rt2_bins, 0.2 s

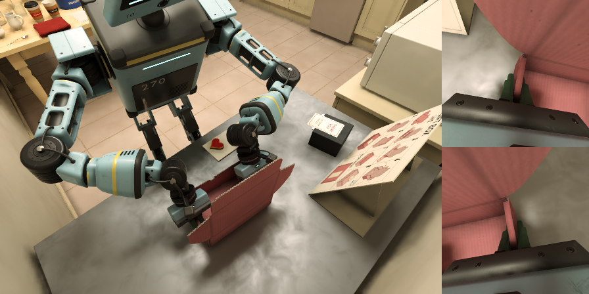R 638 -152 826, 55 3 -83, 6 -100 0, 9. L 627 78 830, 56 4 -82, 6 -100 0, 10. Base. Camera 912 -233 1555, -55 32 -77, 53 85 -3

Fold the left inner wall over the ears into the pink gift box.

0 128 128 128 128 128 128 239 128 128 122 128 128 128 238 128 128 128
